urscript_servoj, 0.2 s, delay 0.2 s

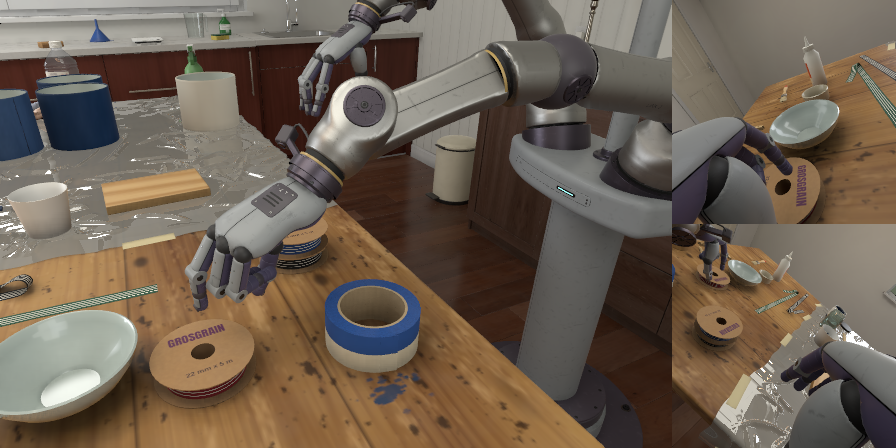R joints -28 39 92 -45 26 36, 609 0 185, 0 0 -100, 92 38 0, 106, tips 16 -12 136, 28 115 137, 6 116 138, -18 116 134. L joints 10 68 39 -56 29 63, 815 438 69, 27 -7 -96, -76 -62 -17, 31, tips 16 -14 137, 26 -88 138, 5 -36 99, -11 -31 88. Camera 770 892 378, -15 -88 -45, -99 17 -1
servoj([-0.4943, 0.6881, 1.6048, -0.7793, 0.4614, 0.6333]) # right
rq_move(0) # right
set_thumb([0.016, -0.012, 0.136]) # right
set_index([0.028, 0.115, 0.137]) # right
set_middle([0.006, 0.116, 0.138]) # right
set_ring([-0.018, 0.116, 0.134]) # right
servoj([0.1795, 1.1800, 0.6813, -0.9721, 0.5038, 1.1017]) # left
rq_move(179) # left
set_thumb([0.016, -0.014, 0.137]) # left
set_index([0.026, -0.088, 0.138]) # left
set_middle([0.005, -0.036, 0.099]) # left
set_ring([-0.011, -0.031, 0.088]) # left

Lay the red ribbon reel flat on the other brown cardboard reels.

servoj([-0.4943, 0.6882, 1.6044, -0.7785, 0.4619, 0.6325]) # right
servoj([0.2380, 1.1714, 0.8160, -1.2670, 0.3953, 1.6423]) # left
set_index([0.025, -0.088, 0.138]) # left
set_ring([-0.011, -0.030, 0.088]) # left
